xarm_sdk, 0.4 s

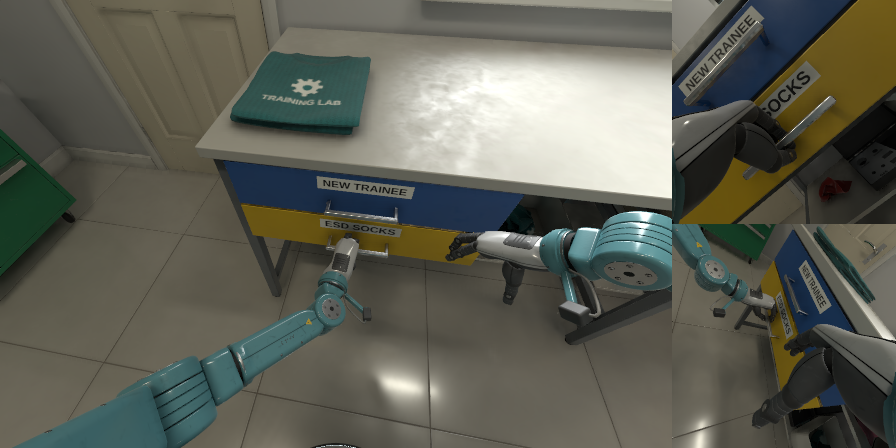R 484 -263 683, 0 0 -100, 77 64 0, 96, tips 15 -12 123, 21 106 124, 4 106 125. L 642 -41 535, 68 -17 -71, -69 17 -70, 0, tips 15 -39 123, 21 -52 125, 4 -48 124. Base. Head 0 52. Camera 242 0 1147, 62 0 -79, 0 -100 0
right.set_servo_cartesian([484.4, -263.3, 683.1, -179.8, 0.0, 130.0])
right.set_gripper_position(850)
right.move_thumb(15.1, -12.2, 122.9)
right.move_index(21.3, 105.8, 124.2)
right.move_middle(4.1, 106.4, 125.4)
left.set_servo_cartesian([642.2, -41.1, 535.0, -135.2, 0.3, -104.0])
left.set_gripper_position(0)
left.move_thumb(15.4, -38.9, 122.8)
left.move_index(21.1, -51.9, 124.7)
left.move_middle(4.0, -48.5, 124.5)
base.move(0.0, 0.0, 0.0)
head.move(0.1, 52.0)

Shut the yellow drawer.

right.set_servo_cartesian([484.4, -263.3, 683.4, -179.8, 0.0, 130.0])
right.move_thumb(15.1, -12.3, 123.4)
right.move_index(21.2, 106.6, 124.3)
right.move_middle(4.2, 106.6, 125.6)
left.set_servo_cartesian([641.9, -41.0, 534.8, -135.3, 0.3, -104.0])
left.set_gripper_position(301)
left.move_thumb(15.3, -21.5, 123.9)
left.move_index(21.2, -72.0, 125.8)
left.move_middle(4.2, -69.7, 125.8)
